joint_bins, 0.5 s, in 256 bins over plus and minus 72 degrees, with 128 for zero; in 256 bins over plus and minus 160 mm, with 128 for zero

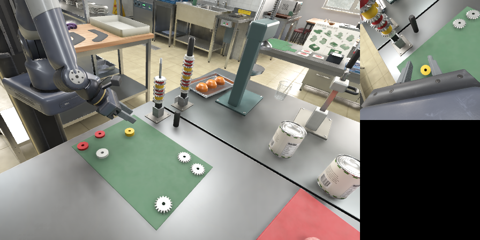R joints 20 38 113 76 44 43, 475 8 82, 43 56 -71, 79 -61 0, 43. Torso joints 495. Base. Camera 859 -420 512, -32 73 -61, 87 48 11

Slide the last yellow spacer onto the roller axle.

130 139 127 136 127 114 106 128 128 128 128
